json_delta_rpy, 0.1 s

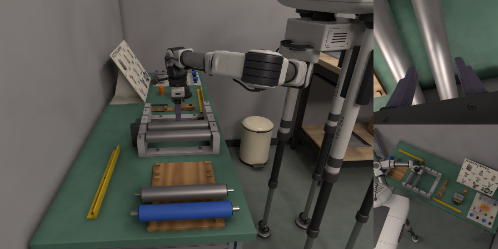R 652 -111 115, 0 0 -100, -21 -98 0, 57. Base. Camera 846 779 553, -22 -86 -47, -97 25 -1

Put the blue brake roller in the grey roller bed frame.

{"arm": {"position": {"x": 4.4, "y": 21.4, "z": 1.4}, "rotation": {"roll": 0.0, "pitch": -0.2, "yaw": -0.1}}}
